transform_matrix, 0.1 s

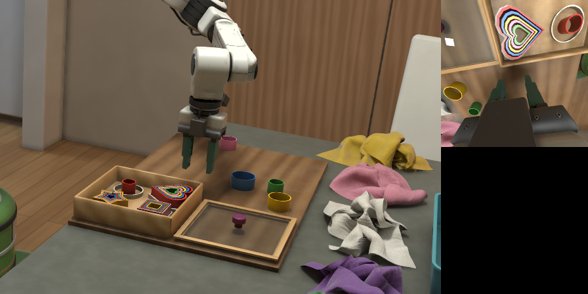R 752 -86 87, -1 0 -100, -99 -17 1, 43. Base. Camera 1385 -1466 643, -37 87 -32, 90 42 11
matrix: 0.167 -0.986 -0.008 0.752 -0.986 -0.167 0.001 -0.086 -0.003 0.008 -1.000 0.087; gripper: 0.043
base: 0.000 0.000 0.000

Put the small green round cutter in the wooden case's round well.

matrix: 0.167 -0.986 -0.005 0.799 -0.986 -0.167 0.003 -0.039 -0.004 0.004 -1.000 0.086
base: 0.000 0.000 0.001
